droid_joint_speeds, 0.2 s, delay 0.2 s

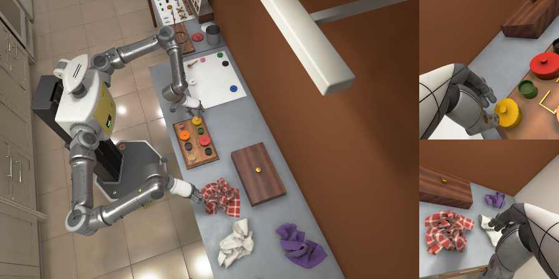R joints 47 93 -25 101 -102 78 -141, 577 -459 1116, 0 0 -100, 97 -26 0, 104, tips 9 -10 133, 25 112 135, 7 113 135, -11 113 131. L joints 84 48 -76 112 -127 81 -94, 588 65 949, 4 1 -100, -100 0 -4, 19, tips 16 -34 134, 26 -69 135, 7 -70 135, -11 -45 65. Torso joints 689. Base. Camera 723 -833 2366, -3 46 -89, 100 1 -3

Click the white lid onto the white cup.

[-0.01, 0.01, 0.00, -0.01, 0.01, -0.02, -0.01, 0.00, 0.000, 0.000, 0.000, 0.000, 0.000, 0.000, 0.000, 0.000, 0.000, 0.000, 0.000, 0.000, -0.13, 0.54, 0.01, 0.21, 0.08, -0.16, -0.12, 0.80, 0.000, 0.000, 0.000, 0.000, 0.000, 0.000, 0.000, 0.000, 0.000, 0.000, 0.004, 0.006, 0.000, 0.000, 0.000, 0.00]
